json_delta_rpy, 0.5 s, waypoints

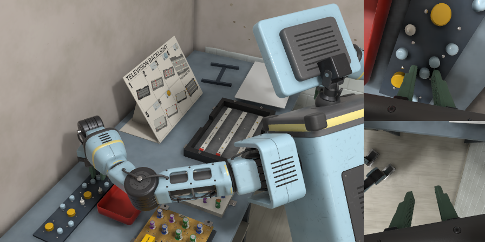R 439 -261 143, 1 0 -100, 85 -52 1, 36. L 500 630 24, 0 1 -100, 62 78 0, 26. Base. Camera -576 804 1025, 74 -34 -59, -42 -91 1

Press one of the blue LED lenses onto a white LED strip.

{"right": {"position": {"x": 0.0, "y": 0.0, "z": -0.2}}, "left": {"position": {"x": 0.0, "y": 0.0, "z": 1.0}, "grip": 0.00}}
